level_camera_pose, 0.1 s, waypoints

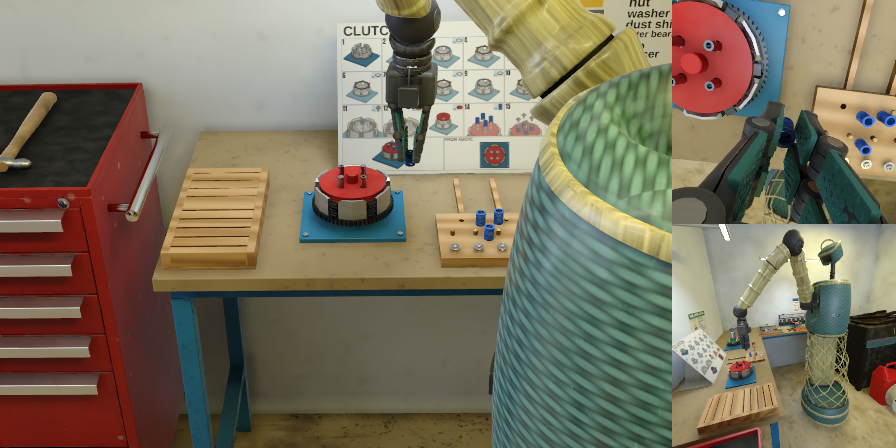R 109 728 1414, 0 100 -1, 98 0 -19, 13. Base. Camera 895, -1 53 85, 100 3 0
R527682604500600499598500481013 B500500500

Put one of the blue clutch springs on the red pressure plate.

R510682613499600499599501485000
